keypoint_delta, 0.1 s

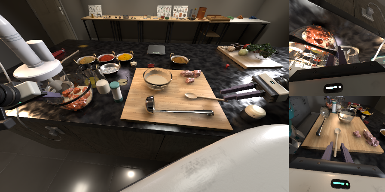R 396 341 325, -86 49 15, 18 0 98, 32. L -425 338 312, -8 74 67, -90 24 -37, 11. Base. Head -22 47. Camera 402, 0 73 68, 100 0 0

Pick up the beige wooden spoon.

R501515500498500496500500504 L501502499511495507491499499 B500500500
